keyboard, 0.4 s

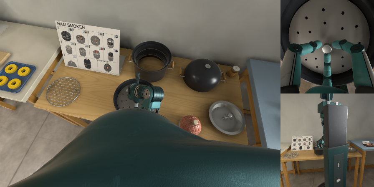R -23 669 305, -6 98 20, 85 16 -50, 31, tips 0 -25 152, 20 12 151, -21 12 152. Base. Camera 776, 0 89 45, 100 0 0

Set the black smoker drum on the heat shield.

> d2 r26 w2 i1 e1 z31 thumb 0 -15 1 index 15 8 1 middle -14 7 1
